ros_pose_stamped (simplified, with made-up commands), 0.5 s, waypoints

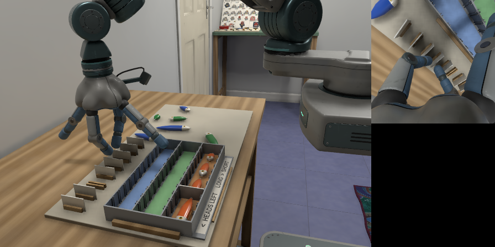R 576 264 64, -4 0 -100, 2 100 0, 12, tips 0 -15 157, 124 0 138, 0 15 157, -124 0 138. Base. Camera 235 796 370, 28 -88 -39, -96 -29 -4
pose: {position: {x: 0.5761, y: 0.2639, z: 0.0640}, orientation: {x: -0.011, y: -1.000, z: 0.000, w: 0.018}}
gripper: {position: 0.0117}
thumb: {thumb_x: 0.0000, thumb_y: -0.0155, thumb_z: 0.1574}
index: {index_x: 0.1238, index_y: 0.0000, index_z: 0.1383}
middle: {middle_x: 0.0000, middle_y: 0.0152, middle_z: 0.1572}
ring: {ring_x: -0.1238, ring_y: 0.0000, ring_z: 0.1383}
base: {forward: 0.0000, left: 0.0000, turn_left: 0.000}

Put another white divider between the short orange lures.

pose: {position: {x: 0.5719, y: 0.2743, z: 0.0475}, orientation: {x: -0.009, y: -1.000, z: -0.001, w: 0.015}}
gripper: {position: 0.0118}
index: {index_x: 0.1241, index_y: 0.0000, index_z: 0.1380}
middle: {middle_x: 0.0000, middle_y: 0.0153, middle_z: 0.1572}
ring: {ring_x: -0.1241, ring_y: 0.0000, ring_z: 0.1380}
base: {forward: 0.0001, left: 0.0000, turn_left: 0.000}
